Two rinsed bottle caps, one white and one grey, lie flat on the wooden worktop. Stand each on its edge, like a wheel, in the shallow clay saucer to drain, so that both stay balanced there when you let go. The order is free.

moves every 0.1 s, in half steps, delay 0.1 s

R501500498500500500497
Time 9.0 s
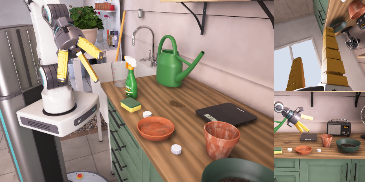C524 R467546382547562437584489553101e400488471

R511508506508506493500
R522518517520514480493
R538530532534524466500
R550538546546532454495
R557546557556540450500
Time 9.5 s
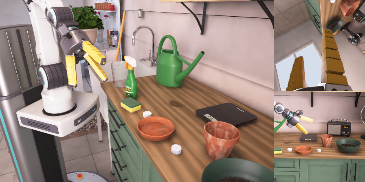C524 R472550388551564442586465538093e400488470

R563552566566546447494
R565556573573550448500
R564556577575552452494
R560556579577554456500
R556556584579556460493
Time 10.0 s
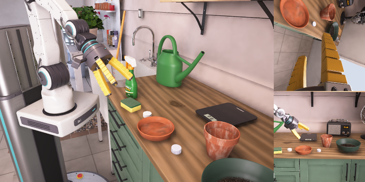C524 R487564405559570459561428466081e403487463

R554556587580558466500
R551556588579558470493
R547556590580560476500
R543556594580562478494
R539556593579564483500
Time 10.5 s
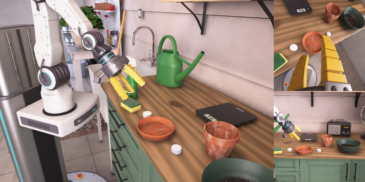C524 R499579427562575478506468406069e414487456

R534556590580566488495
R526556578576570493500
R517554566572574495500
R508550549568576497500
R501548534567580499497
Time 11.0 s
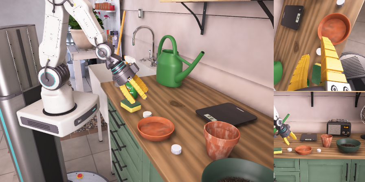C524 R505593446559580492445533423063e431489455

R497546523561578499500
R495544516554574502500
R493536512546562503500
R495528509534550501500
R496518505523532500500
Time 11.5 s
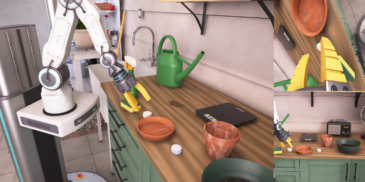C524 R504605451554584496416554494061e442493455

R499508502510514500497
hold
hold
hold
hold
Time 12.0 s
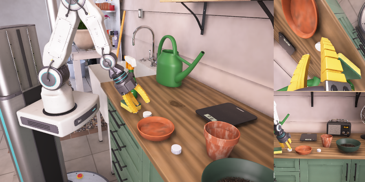C524 R504606451553584496416554506059e444494456

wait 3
R501498496
hold
R500500497
hold
hold
R514508501499498494500
R535520504499496484500
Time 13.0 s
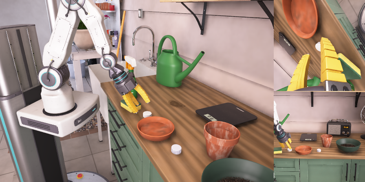C524 R504606451554584496416554506059e444494455

R544532506498498480500
R540536503499498482500
R530532500499500484500
R518524499500500490500
R508514499499500494500
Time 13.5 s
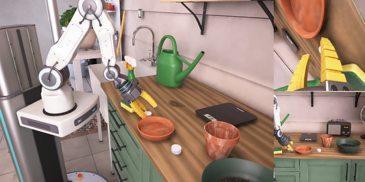C524 R514614452566575496425566504059e459502455

hold
hold
R500502497500500500485
hold
hold
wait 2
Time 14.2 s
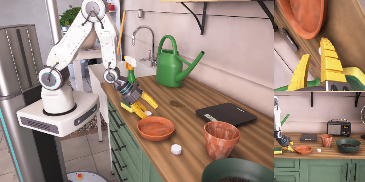C524 R514615452567574496426567504059e462504455

hold
hold
hold
R500502497
hold
hold
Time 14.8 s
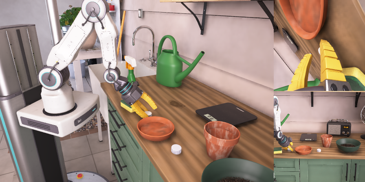C524 R515615452567574496426567504047e462505455

hold
R500482497501500511500
R500462497503500522500
R497452490502502530500
R495456481503504532500
R497468468503508532500
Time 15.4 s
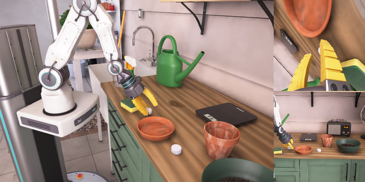C524 R514609452556583496418556505047e453498455

R496482456504512531500
R495494448504514531500
R494498442504514531500
R494502439505516532500
R494502439507516531500
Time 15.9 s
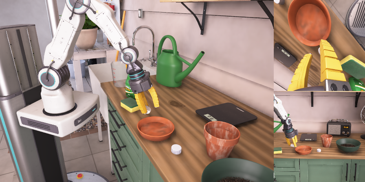C524 R514604441530595495406531515047e451497451

R494502439508516529500
R495502441508514529500
R495510451509512527500
R495518464507508523500
R496514479505504514500
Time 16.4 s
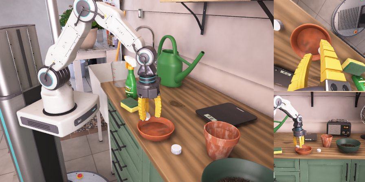C524 R512605426503600499405503530047e460504443

hold
hold
hold
hold
hold
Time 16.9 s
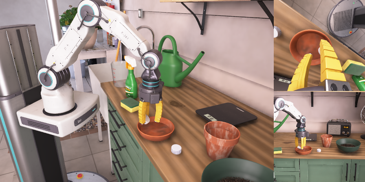C524 R512607424497600501405497531047e463507440

R500512500
R498526499
R498528499
R500522497
R498518499
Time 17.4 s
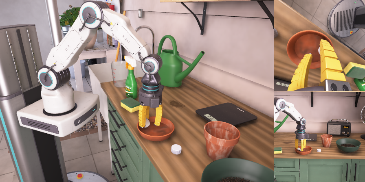C524 R512612424497600501405497531047e464509440

R501514498
R502506497498502496500
R505504496496500489507
R509502495493500477500
R512502494489500469500
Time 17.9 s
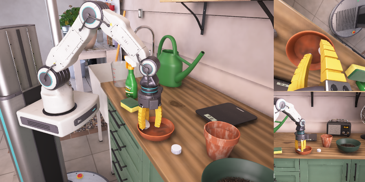C524 R512613424502600499405502531047e464509440

R512502494487500465500
R511502496487500465500
R509504495489500466500
R508504496490500470500
R505506496493500479500
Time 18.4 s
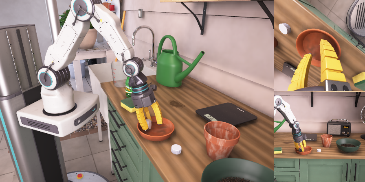C524 R515612423532594489411534530048e457503442

R504504498497500490500
hold
hold
R501500498500500500500
hold
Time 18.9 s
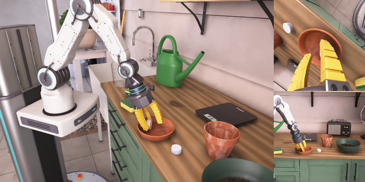C524 R516612423538592487413540529047e456502443

hold
hold
R501502498500500500510
hold
hold
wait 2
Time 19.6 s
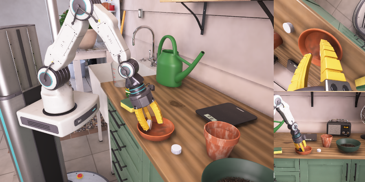C524 R516612423538592487413540529051e456502443

R498500499
hold
hold
hold
R496476499500500497500
R494452498498500493500
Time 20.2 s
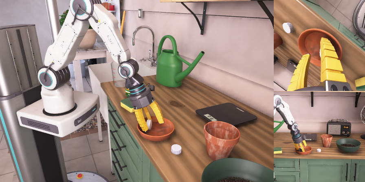C524 R516612423538592487413540529058e456502443

R500436477495506486500
R510440452493510482497
R524462423492514478500
R536486404490516474500
R541502398488518473500
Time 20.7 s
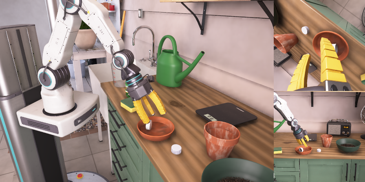C524 R518599414548585480421552532058e448497443

R536508404487516475495
R524522433489510479500
R510534465491504485500
R501526486
R499510494
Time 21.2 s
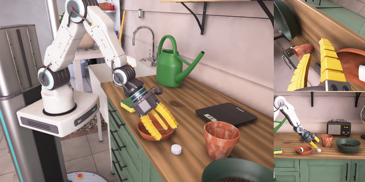C524 R526603395561572467437569534054e456504433

hold
hold
R515514491
R531526486
R538534484
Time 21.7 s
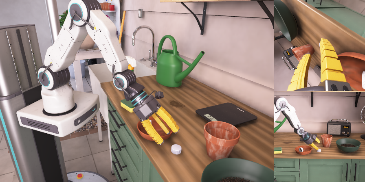C524 R528606394561572466437570534054e457506432

R534532486
R526530490
R519526492500500500500
R512520494
R508514496
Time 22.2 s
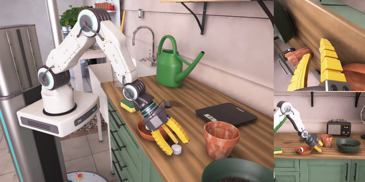C524 R536614391561572467437570534054e465514428

R502508497
hold
R501502498500500500484
hold
hold
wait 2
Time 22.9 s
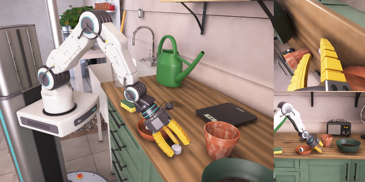C524 R536615390561572467437569534054e466516428

hold
hold
hold
R498502499
hold
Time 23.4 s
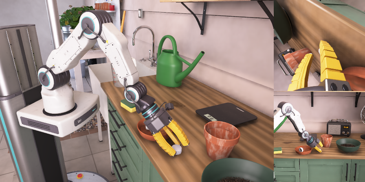C524 R537615390561572467437570534041e467516428

hold
hold
R498482499504500511500
R497462500510500520500
R497450508513498525500
R491456518515498529500
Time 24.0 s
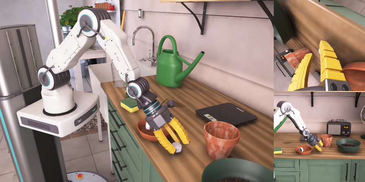C524 R536612390556577470432564536041e465514429

R486470532517496531500
R481484544515494529500
R477494553515492529500
R474498556515492529500
R475500559514490531500
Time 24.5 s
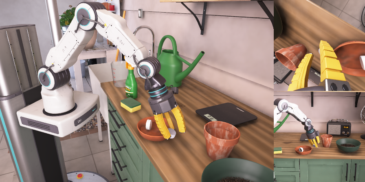C524 R532605400534592483416538540041e462510433

R476502560514490531500
R477502558514490531500
R477504556512490530500
R480510545511492529500
R484516533509494525500
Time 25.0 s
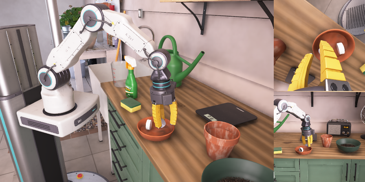C524 R526605415508600497407509534041e466512437

R489514517506496515500
hold
R498500499500500500500
hold
R500502497
R498512499
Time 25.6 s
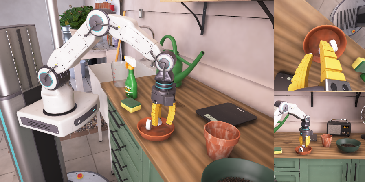C524 R524607420497600501405497532041e470515438

R498524499
R500526500
R501522498
R498518499
R498514499
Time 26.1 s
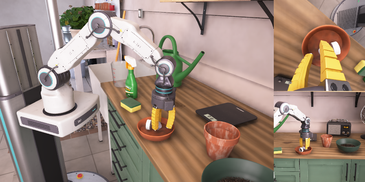C524 R524612420497600501405497532041e472517437

R501506498499500494500
R505506496496500489507
R508504496493500479500
R508504496490500470500
R508504496488500463500
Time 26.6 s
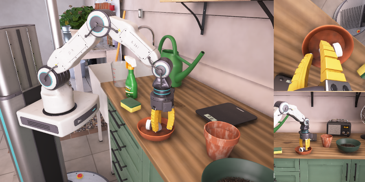C524 R525613420504600499405504532042e470515438

R506504495488500463500
R506504495489500466500
R505506496489500471500
R502506497495500481500
R502506497497500490500
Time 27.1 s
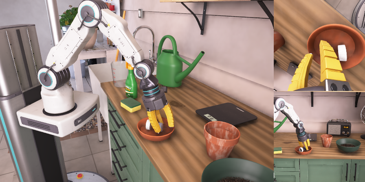C524 R527613419534593488412536529042e463508440

hold
hold
R501500498
hold
hold
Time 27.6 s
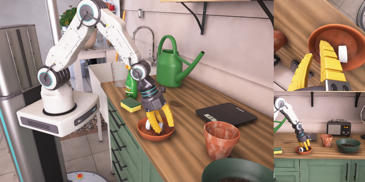C524 R527613419538592487413540529041e462507440

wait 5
R498500499500500500510
hold
hold
hold
hold
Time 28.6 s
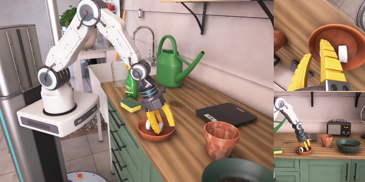C524 R527613419538592487413540529052e462507441

R498488499
R493472499500500497500
R485450503499500494500
R475432506499500494508
R463424512499500494500
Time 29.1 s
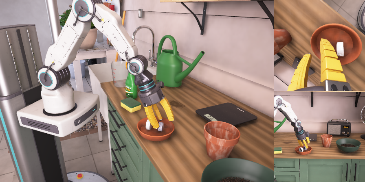C524 R525605419540590486414543529052e458503442

R447428517498500493518
R433436521498500493500
R429442523499500494524
R433448521498500496500
R441456517498500496500
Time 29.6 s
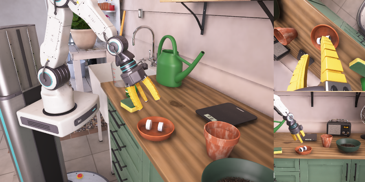C524 R507586425546587484417549528073e431490451

R460472512
R484488505500500500500
hold
R502502497
hold
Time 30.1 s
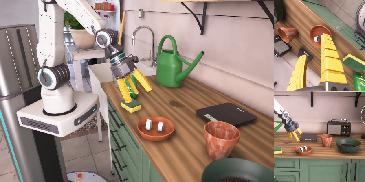C524 R502582427547587484418550527077e424488453

hold
hold
hold
hold
hold
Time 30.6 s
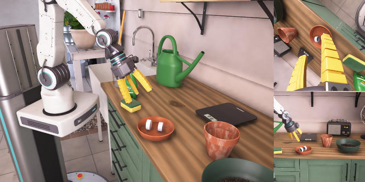C524 R502582427547587484418550528077e424488453

hold
hold
hold
hold
hold
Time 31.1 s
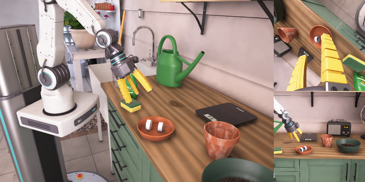C524 R502582427547587484418550528077e424488453

done
